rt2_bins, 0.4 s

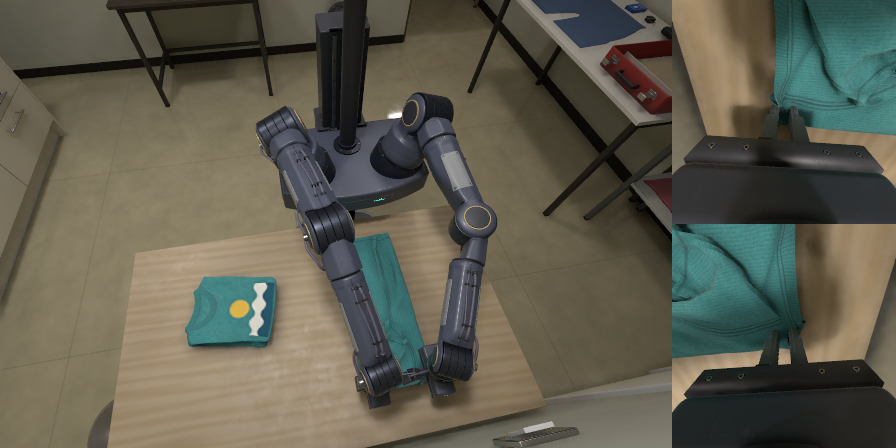R 666 -76 16, -1 1 -100, 100 -1 -1, 14. L 671 75 16, 0 0 -100, -100 1 0, 14. Base. Camera 740 -195 969, -51 11 -85, 19 98 1

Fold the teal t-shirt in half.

0 125 128 128 128 128 128 237 125 128 127 128 128 128 239 128 128 128
